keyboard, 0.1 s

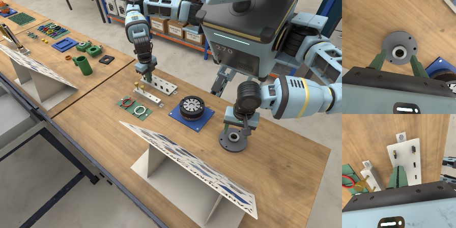R -165 669 795, 0 100 0, 63 0 78, 3. L 211 645 413, 0 100 -1, -94 0 35, 66. Base. Camera 1522, -5 77 63, 100 7 0

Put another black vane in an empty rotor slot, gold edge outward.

R> r6 x3
